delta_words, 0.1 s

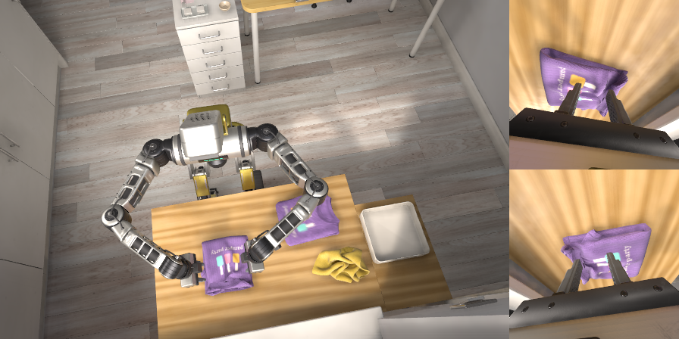R -259 1358 175, 30 95 5, -18 1 98, 46. L -83 1358 210, -30 95 -7, 18 -2 -98, 46. Base. Camera 1459, -4 91 40, 100 4 0

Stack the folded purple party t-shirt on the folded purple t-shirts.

R left 4 up 1 away 26 tipnear 2 tipright 1 L left 5 up 1 away 25 tipnear 1
